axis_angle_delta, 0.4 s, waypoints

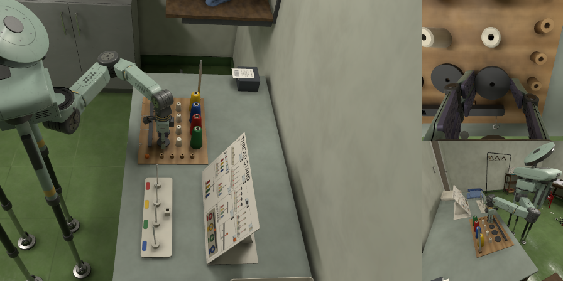R 616 -85 843, 0 0 -100, -36 -93 0, 56. Base. Camera 230 -1210 2187, 33 58 -74, 91 -41 8

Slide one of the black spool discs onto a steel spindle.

position: -4.0 -11.2 10.9; gripper: 4.9
base: 0.0 0.0 0.0
